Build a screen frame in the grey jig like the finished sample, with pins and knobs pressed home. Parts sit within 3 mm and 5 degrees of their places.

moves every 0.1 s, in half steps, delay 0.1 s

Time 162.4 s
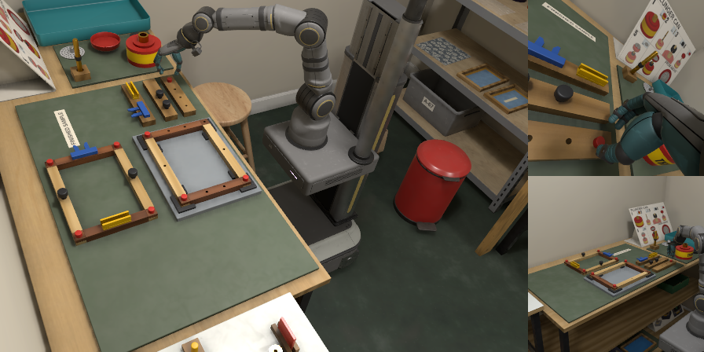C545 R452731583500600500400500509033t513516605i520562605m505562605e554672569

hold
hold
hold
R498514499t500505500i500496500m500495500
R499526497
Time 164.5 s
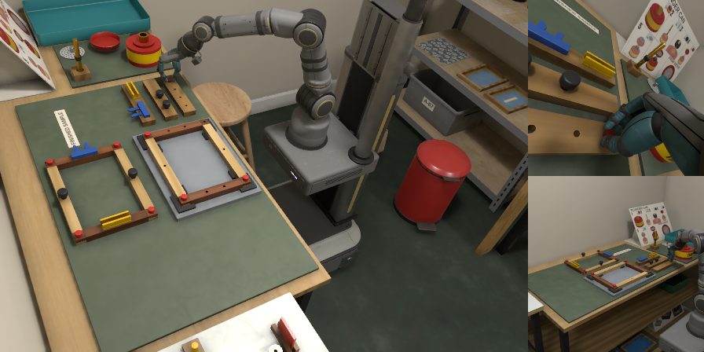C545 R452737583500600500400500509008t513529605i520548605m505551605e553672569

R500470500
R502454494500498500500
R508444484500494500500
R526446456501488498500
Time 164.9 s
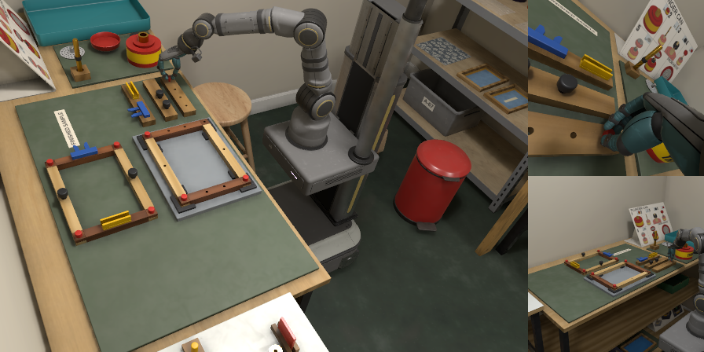C545 R452733583500600500400500509007t514530605i521547605m505551606e555672569

R545450428500480500500
R563464398500472500500t500512495
R575476383500466500500
R580484377500460500500
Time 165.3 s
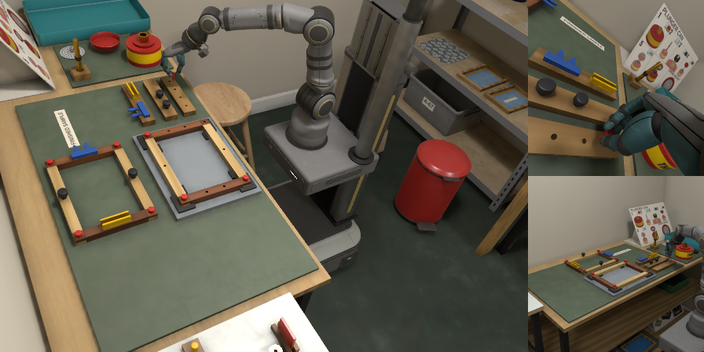C545 R459726573499600500400499498007t514530604i521547605m505551606e564670574

R581488375500458500500t500514495i498493497m500491496e558500550
R582488373498456499500t500516494m500490495
R582490373499458497500t501518493i498492496m500489495
R579496374499462497500
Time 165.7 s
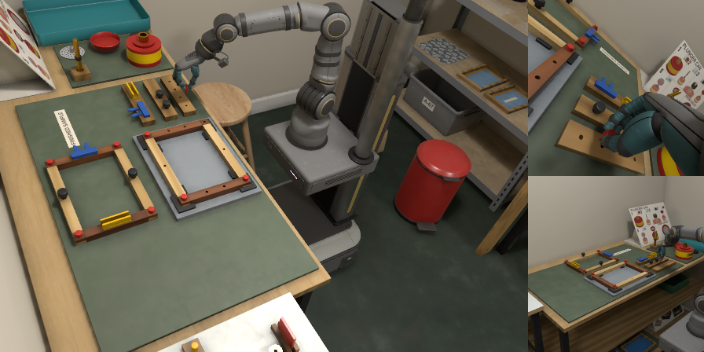C545 R471724554499600500403499477006t513529604i520547605m506551605e573670581

R576504382501468498500i498493497
R561516404500476500500
R544526431500484500500
R527524459498490499500
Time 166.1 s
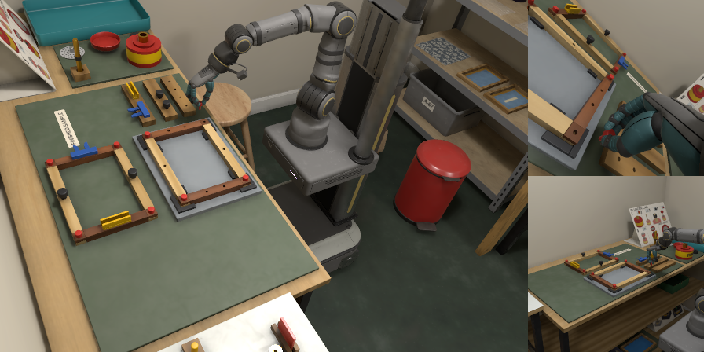C545 R482725536499600501408500461007t513529604i520547605m506551605e575671583

Rt501515495i499494498m499491496
Rt500513496i499496499
hold
R498502499m499492496
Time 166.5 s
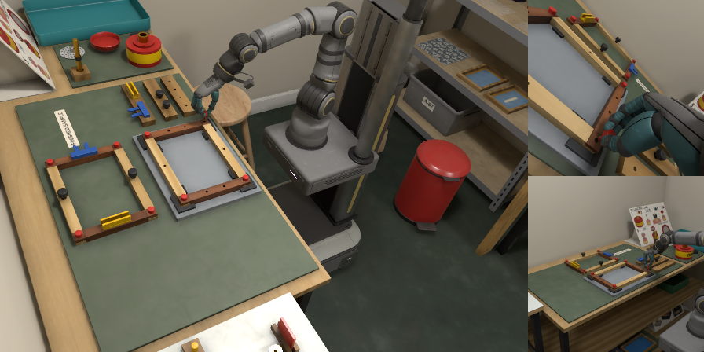C545 R485727533500600500409500458007t513529604i520547605m506551605e576671583

hold
R497502501
R497506501501500503500
R499510502
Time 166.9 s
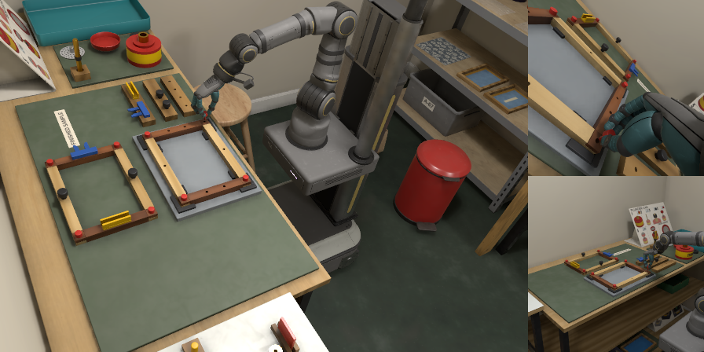C545 R485728532500600500409500458007t513529605i520547605m506551605e575671583

R499516502
R498518499
R498514499499500502500
hold
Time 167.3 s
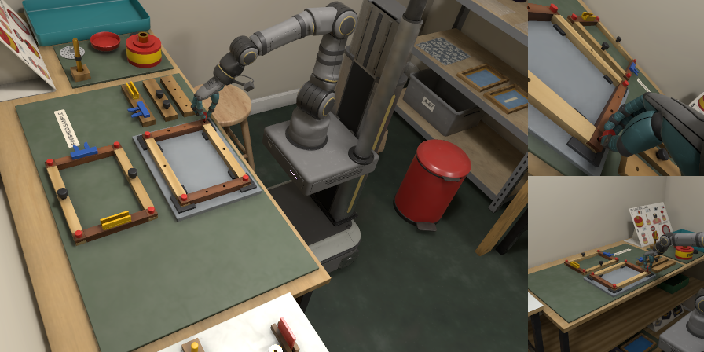C545 R484730533498600500409499458007t513529605i520547605m506551605e576671583

hold
hold
hold
R497506501
R497510501
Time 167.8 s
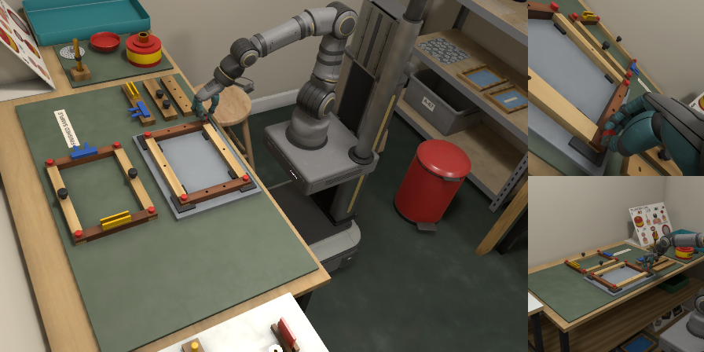C545 R484731533498600500409498458007t513529605i520547605m506551605e576671583

R497514501
R498516499t501514495i499495498m499491496
Rt501515495i498494498m499490496
R498510499t501517493i498493497m499489495
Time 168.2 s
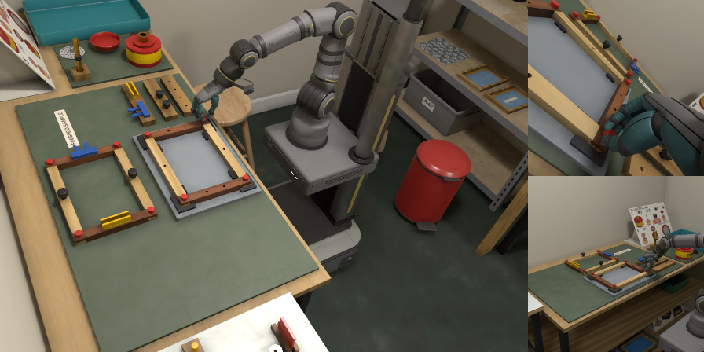C545 R484732533498600500409498458007t513529604i520547605m505550605e575671583

Rt501518493
hold
hold
R499502502t500509497i499496499m500494498
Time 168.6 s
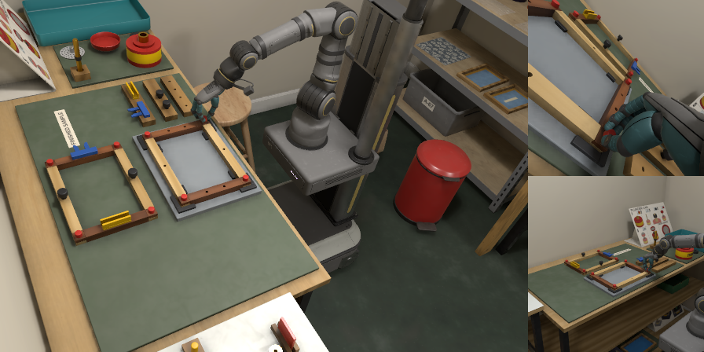C545 R484732532498600500409498458006t513530604i520547605m505550605e575671583

R497500501t500499500i500499500m500499500
Ri500501500m500501500
R497500501t500499500i500502500m500502500
Rt500499500i500503500m500503500
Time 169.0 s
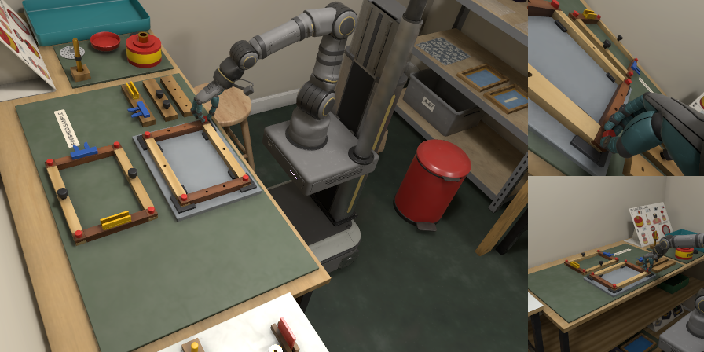C545 R484732533498600500409498458010t513527605i520548605m505552605e575671583

Rt500498500i500503500m500503500
Rt500491500i500511500m500508500
Rt500488500i500512500m500509500
R500496500t500491500
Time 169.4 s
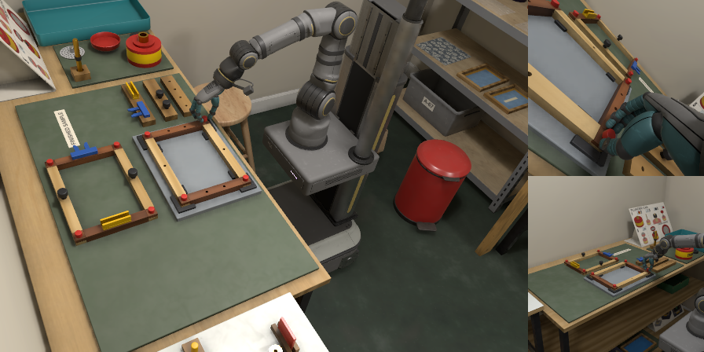C545 R484732533498600500409498458025t513520605i520557605m505559605e575671583

R500494500
R500488500
R498482499
R496478499501500498500
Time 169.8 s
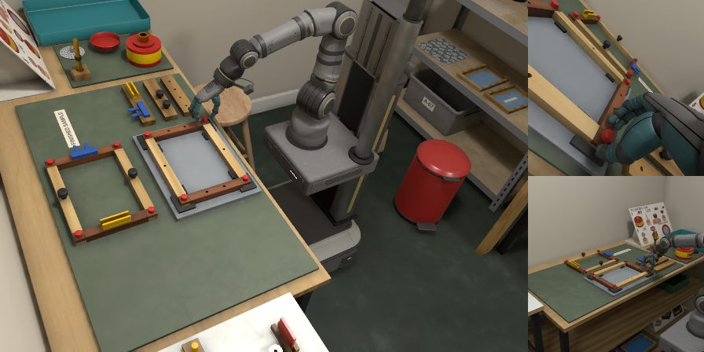C545 R484731533498600500409498458034t513516605i520562605m505562606e576671583

R490478498500500496500
R479484494
R469490492500500496500
R465496491
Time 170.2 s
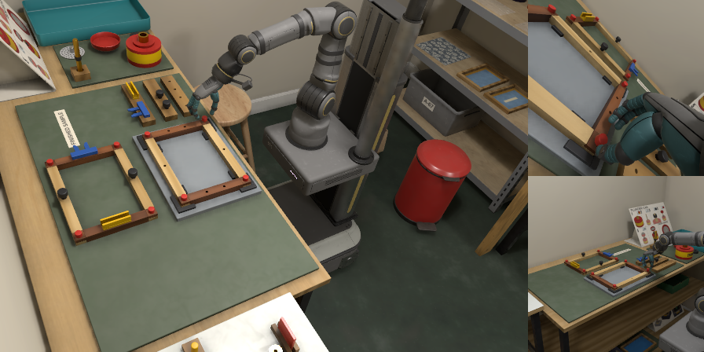C545 R482728532500600500409500458034t513516605i520562605m505562606e574670581

R465502491
R474510494
R486518497
R494522500
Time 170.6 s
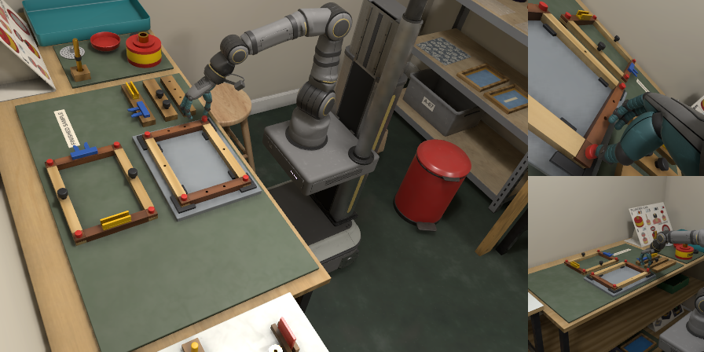C545 R478729531500600500409500458034t513516605i520562605m505562606e570670578

R498526499
R499528502
R497532501t499501500
R497536501
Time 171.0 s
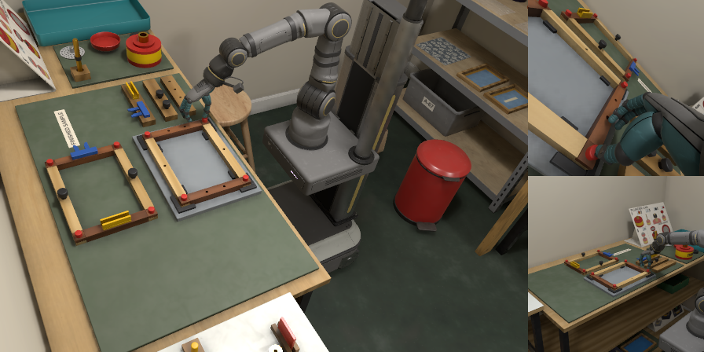C545 R478731531500600500409500458034t514515604i520562605m505562606e570670577

R499536502t499502500
Rt498502500
hold
Rt498502501
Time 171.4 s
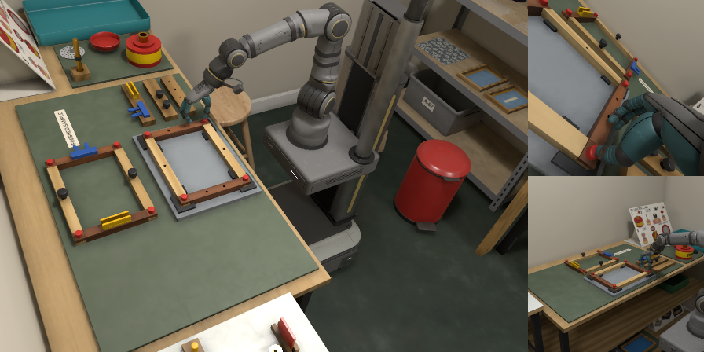C545 R478732531501600499409501458034t513515604i520562605m505562606e569670577

Rt498502501
R497534501t498503501
hold
R497532501t498499501i500504500m501504499
R497514501
R494492504t498498502m500503500
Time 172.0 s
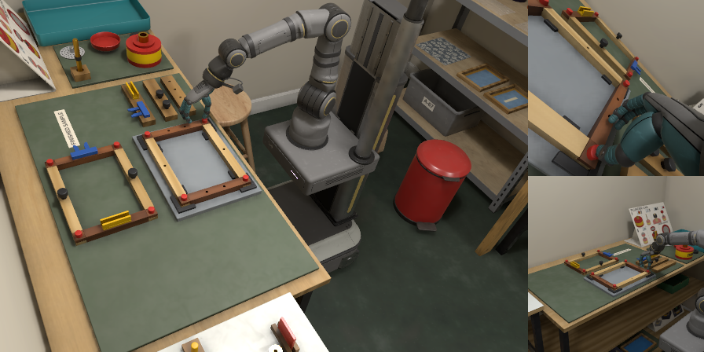C545 R478732531502600500409502458036t513515604i520564605m505564605e569670576

R478468517500506504500
R456450536500512504500t498497501
R429448556500522504500t500498500
R408464571499528502500t501499499
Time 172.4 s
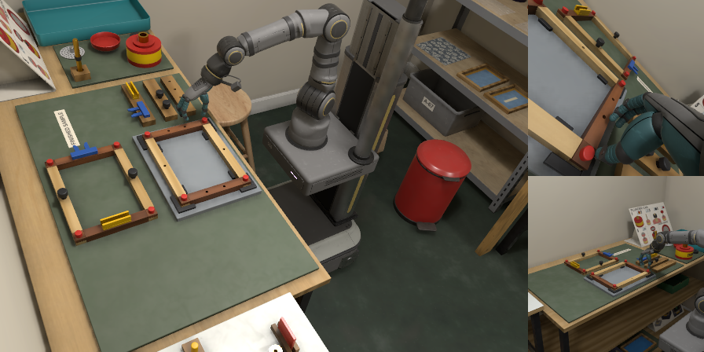C545 R475727533501600500408501461040t511513606i520566605m505566605e568670576

R397486576499530502500
R399502579500528500500
R417518564499522502500
R439528547502516501500
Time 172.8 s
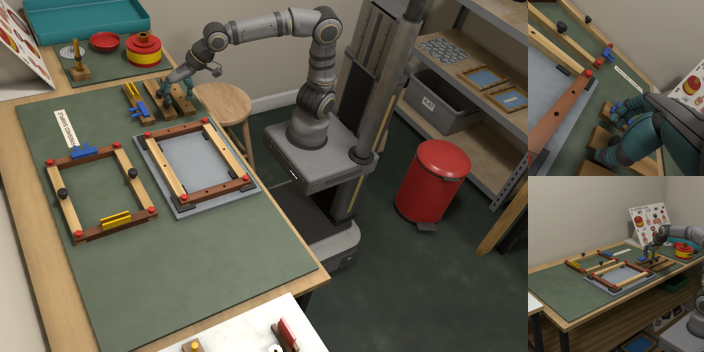C545 R460725545501600500403501476041t512512605i520566605m505566605e560671568

R464526527
R482518514
hold
hold
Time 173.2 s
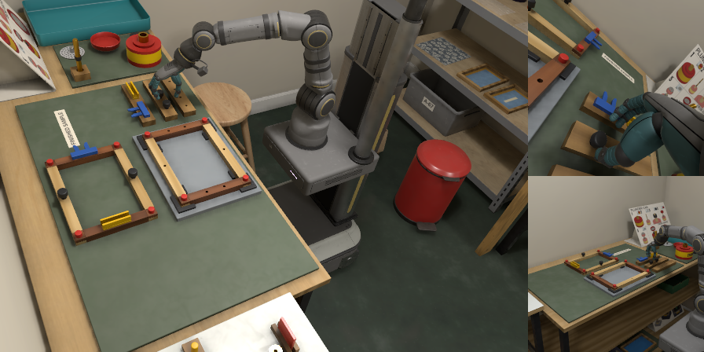C545 R454728549501600501402501481041t512512605i520566605m505566605e556672566

hold
hold
R501512498499500502500t501505500i500495500m500495500
R501524498
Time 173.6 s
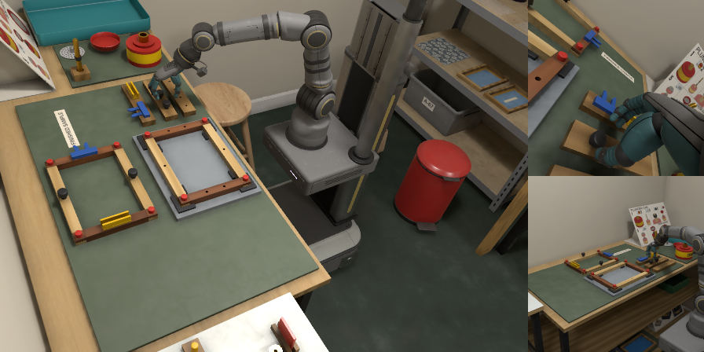C545 R454729549500600501402500481040t512513605i520565605m505565605e556672566

R501534498t501505500m500495500
R501534498t500505500i500496500m500495500
R500528500t500504500i500496500m500495500
R500520500t500504500i500496500m500495500
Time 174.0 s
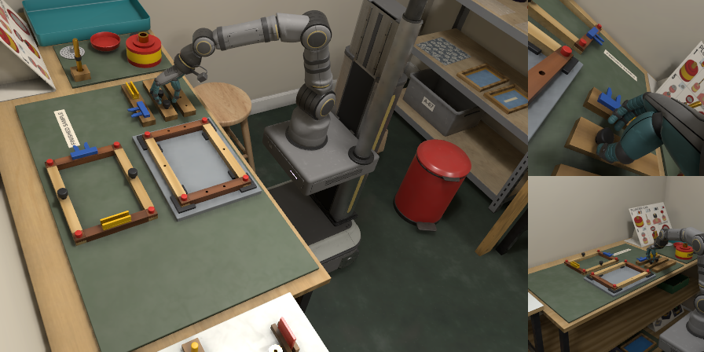C545 R454734549500600500402500481027t513519605i520559605m505558605e556672566

Rt500505500i500496500m500495500
Rt500505500i500496500m500495500
Rt500505500i500496500m500495500
Rt500500499i500496500m501500500
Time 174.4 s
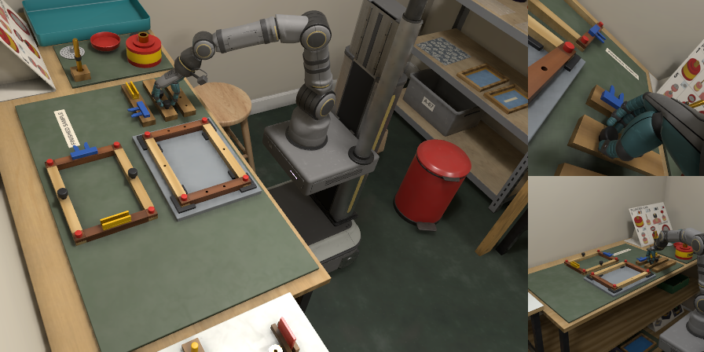C545 R454735549500600500402500481019t513523605i520554605m505554606e556672565

Ri500496500
Rt500503499i500501500m500498499
Rt501515496i499495498m499491497
Rt502525492i498491497m499487495
